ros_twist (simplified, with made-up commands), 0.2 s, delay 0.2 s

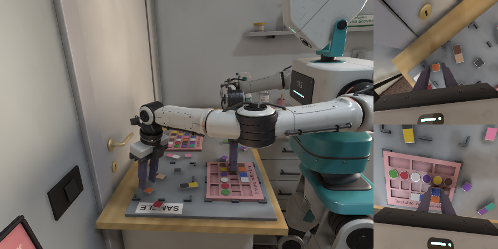R 365 21 46, 0 0 -100, 0 -100 0, 27. L 664 151 56, 20 -11 -97, -50 -87 0, 37. Base. Camera 446 829 509, 10 -93 -34, -99 -9 -5

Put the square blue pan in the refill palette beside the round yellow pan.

right_twist: {linear: {x: 0.003, y: 0.002, z: -0.017}, angular: {x: 0.00, y: 0.00, z: 0.00}}
right_gripper: {position: 0.023}
left_twist: {linear: {x: -0.003, y: 0.003, z: -0.054}, angular: {x: 0.00, y: 0.00, z: 0.00}}
left_gripper: {position: 0.037}
cmd_vel: {linear: {x: 0.000, y: 0.000}, angular: {z: 0.00}}
